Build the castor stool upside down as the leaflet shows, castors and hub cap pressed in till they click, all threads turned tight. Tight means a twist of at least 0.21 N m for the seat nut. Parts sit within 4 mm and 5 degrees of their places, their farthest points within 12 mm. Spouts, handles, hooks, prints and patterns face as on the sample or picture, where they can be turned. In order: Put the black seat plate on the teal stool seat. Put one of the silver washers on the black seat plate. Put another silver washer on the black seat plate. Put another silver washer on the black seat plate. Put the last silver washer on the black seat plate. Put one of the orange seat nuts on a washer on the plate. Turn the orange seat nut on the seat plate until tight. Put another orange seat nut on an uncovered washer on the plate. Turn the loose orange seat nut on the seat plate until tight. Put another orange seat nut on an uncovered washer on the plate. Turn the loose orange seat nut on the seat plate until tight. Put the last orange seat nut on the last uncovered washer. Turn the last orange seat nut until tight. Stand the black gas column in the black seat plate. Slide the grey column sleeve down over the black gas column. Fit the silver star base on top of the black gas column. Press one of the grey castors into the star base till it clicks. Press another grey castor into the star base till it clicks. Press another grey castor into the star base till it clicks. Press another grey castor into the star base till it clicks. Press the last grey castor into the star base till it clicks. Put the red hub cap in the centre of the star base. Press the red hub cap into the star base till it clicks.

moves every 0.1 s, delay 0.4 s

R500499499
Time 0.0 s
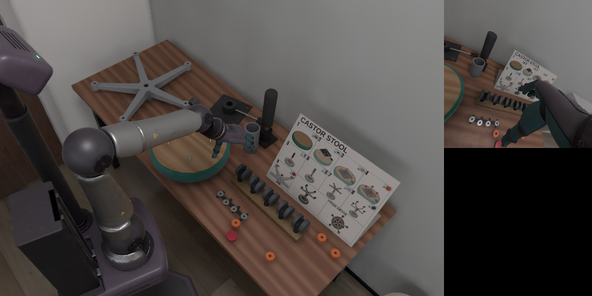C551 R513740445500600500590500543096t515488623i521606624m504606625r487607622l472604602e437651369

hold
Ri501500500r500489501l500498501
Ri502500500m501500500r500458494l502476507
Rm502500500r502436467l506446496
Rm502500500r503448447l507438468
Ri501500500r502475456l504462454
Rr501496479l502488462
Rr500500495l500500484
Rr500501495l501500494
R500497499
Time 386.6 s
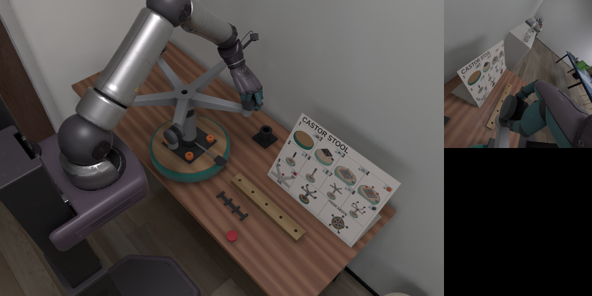C551 R529723483503600502564499423040t515516624i524563626m506577625r490542556l478542551e474613444

R502505498
R501505498
R501504498
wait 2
R499500499
hold
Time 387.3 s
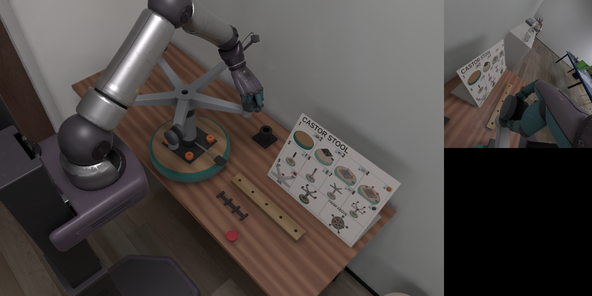C551 R530725483503600502563500423040t515516624i524563626m506577625r490542556l478542551e475614444

hold
Rt501520497i499491497m500491498
Rt500499500i500499500m500499500
Rt500498500i500502500m500502500
Rt500496500i500504500m500504500
Rt500492499i500516499m500510499r500499502l500499501
Rt500490499i500526498m500516499r500497503l501497503
Rt500494500i499519499m500509500r500499506l501498505
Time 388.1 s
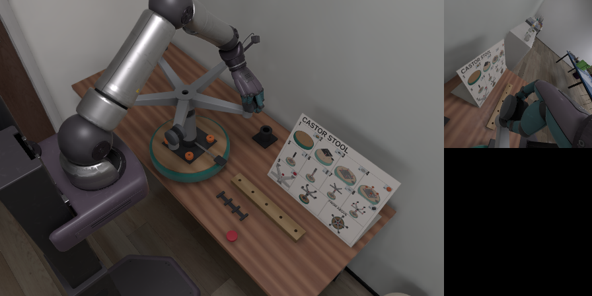C551 R530725483503600502563500423043t515514624i524565626m506579625r490542556l478542551e475614444

Rt500499501i499508500m500500501r500499504
Rm500494501r500500503l500500502
Rt500502500m500495500r500500502l500500502
Rr500500502
Rr500500502l500500502
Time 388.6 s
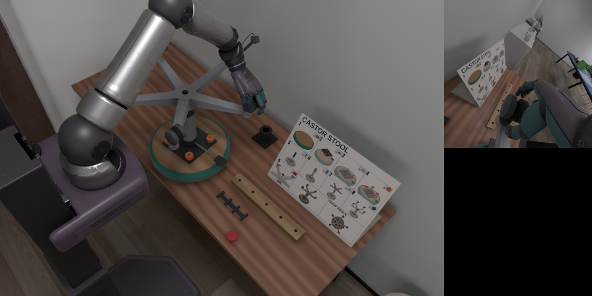C551 R529725483503600502563500423069t515505624i523588625m506590625r491540562l479539556e475614444

Rr500500502l500500502
hold
R500498498r499500502l500500502
R500492498
R500484498
R500473498
R499466498500499500500
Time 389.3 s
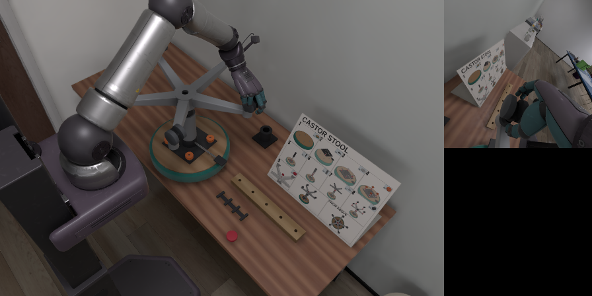C551 R530725483503600502563500423065t515507624i523587625m506587625r490540565l478539559e475614444

R499462494500494500500
R498464489500489500500
R496477478500484500500e487470477
R493494467500482500500e487472477
R491516457500477500500
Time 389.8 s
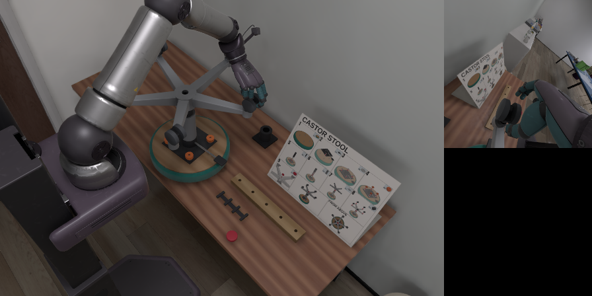C551 R529714483503600502565500424065t515507624i523587625m506587625r490540566l478539560e473608440

R490532450499472500500
R489545447499466500500
R489550448499464501500e495499503
R488546457500467501500
R489538466500472502500
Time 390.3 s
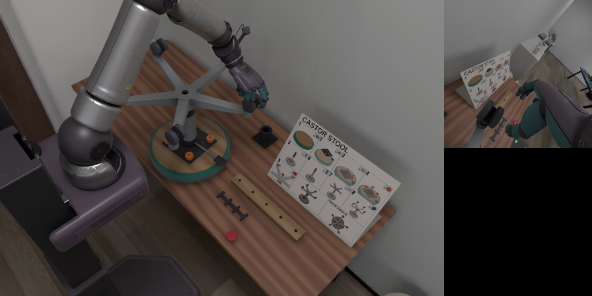C551 R527716467503600502587499451065t515507624i523587625m506587625r490540566l478539560e469597430

R490532472499476502500e514511503
R492530473499478501500e534513484
R493533472499476501500e553518464
R494536471501472500500
R493538470501469500500
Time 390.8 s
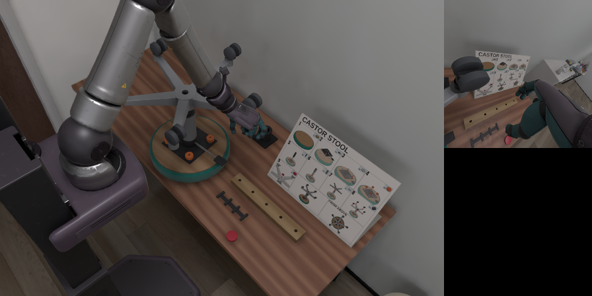C551 R523733451500600502600500493065t515507624i523587625m506587625r490540566l478539560e469598433

R492543468501465500500
R491548466501461500500
R491554463501458500500
R490558460501456500500
R490562459501456499500
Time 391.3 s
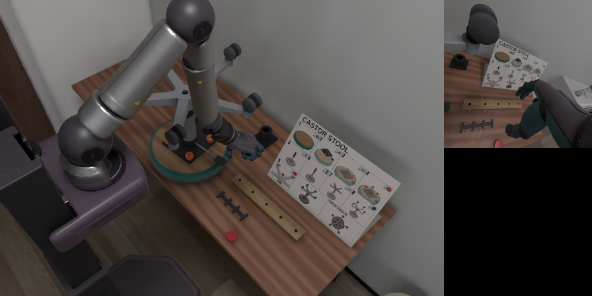C551 R521750437499600500593501535065t515507624i523587625m506587625r490540566l478539560e493609415

R490566459501457499500
R491568461500458499500e516569438
R492570463500460499500e510569457
R493569468500464499500e507565481
R493565475500468499500
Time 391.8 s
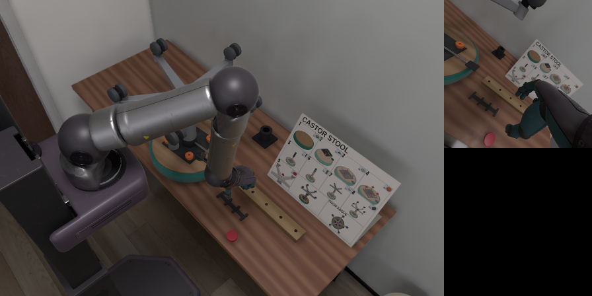C551 R517773423498600500560501580065t515507624i523587625m506587625r490540566l478539560e512635385

R494556483500474499500
R495545490500480499500
R497533495500487499500
R498524498
R499516500
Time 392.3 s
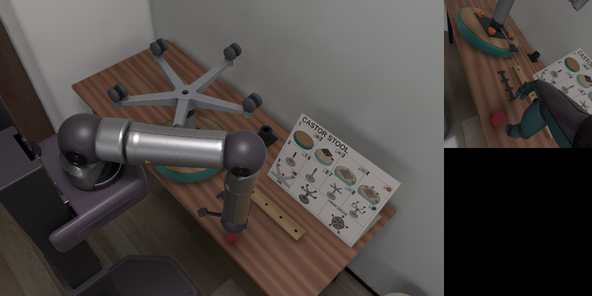C551 R515804410500600500510500600065t515507624i523587625m506587625r490540566l478539560e516662377

hold
hold
hold
hold
hold
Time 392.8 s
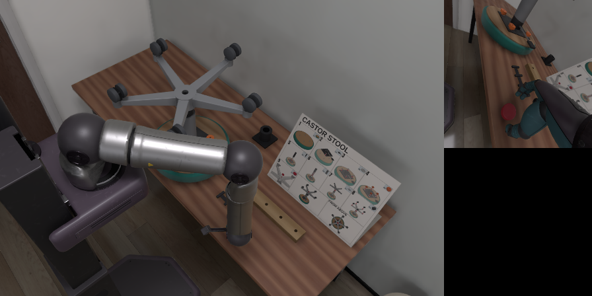C551 R515812409500600500501500600065t515507624i523587625m506587625r490540566l478539560e515673380

hold
R499500501
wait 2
R499507500t500505500i501495500m500495500
R499515500e498515501
R499520500i500495500e497520501
R500519500t500509500i499496500m500496500r500500499l501500499e497519502
R499512500t500501500i500499500m500499500r501500500l501500500e497513500
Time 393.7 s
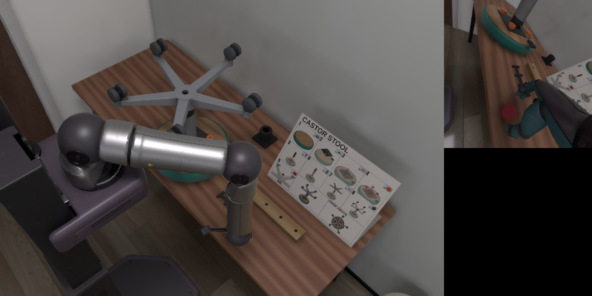C551 R515814409500600500502500600061t515509624i524585625m506584625r490540566l478539560e515674381

Re498506499
hold
hold
Rr499500500
hold
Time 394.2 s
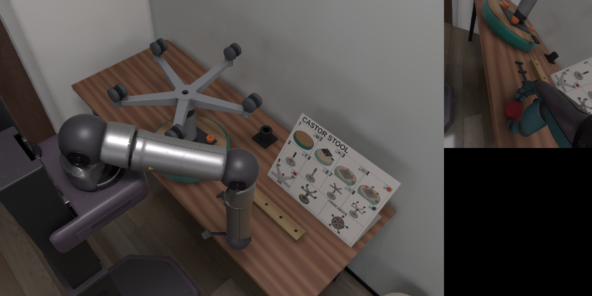C551 R515820410500600500502500600053t515513624i524581625m506581625r491540566l479539560e514680381

Rt500505500i500495500m500495500
hold
Rt500505500i500495500m500495500
Rt500504500i500495500m500495500
Rt500504500i500495500m500495500
Ri500495500m500495500
Rt500504500i500495500m500495500
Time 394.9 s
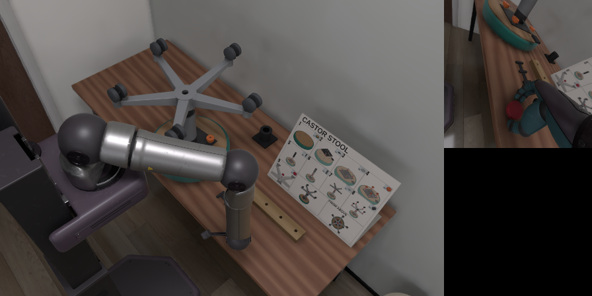C551 R515820410500600500502500600045t515517624i524577625m506576625r490540566l479539560e514680381

Rt500501500i500495500m500495500
Rt500499500i500498500m500501500
Rt500510498i499496499m500496498r500501499l500500499
Rt501521496i499493498m500492497r500500497l500500497
Rt502528493i498489497m499488496
R499498500t503526493i498488497r500500497
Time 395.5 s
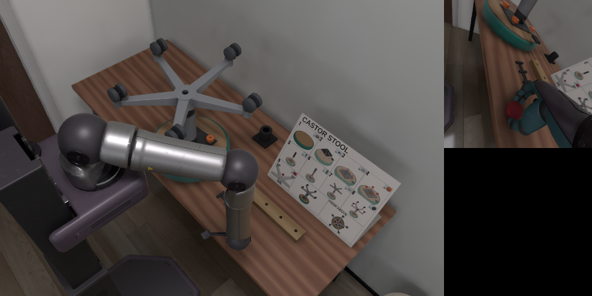C551 R515820410500600500502500600036t515519625i524569626m506570626r490540566l479539560e514680381

R499495500i498486496m499486495r500500497l501501497
R500489500
R500484500t502525493r500500497
R500482500r500501497l500500498
R499484500
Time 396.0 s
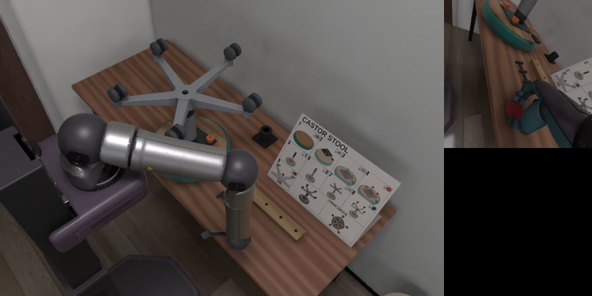C551 R515820410500600500502500600033t515522624i523570625m505570625r490540563l479539557e514680381

R499488500m501487496r500501497l500500498
R499493500
hold
Rt501526492r500501499l500501499
hold
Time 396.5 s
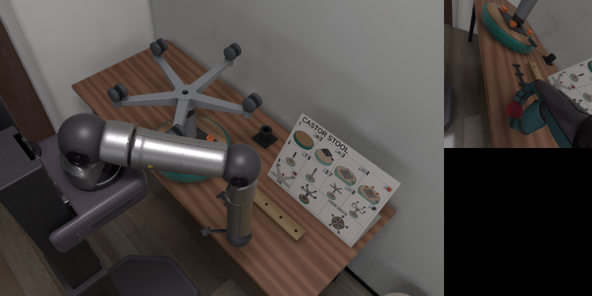C551 R515813410500600500501500600032t516522624i523569625m505569625r490541559l478540553e515674380

hold
R499492500r500502499l500501499
R499482500
R498468503e503470499
R496456506
